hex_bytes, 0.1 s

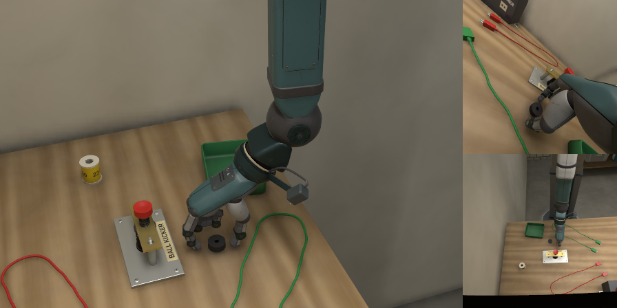R -28 692 680, 0 100 0, -99 0 -12, 26, tips 15 18 124, 15 77 125, 6 42 68. Base. Camera 1567, 0 61 79, 100 1 0

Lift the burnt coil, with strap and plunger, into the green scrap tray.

800800787800800800BB7800800800800800800800800800800800800
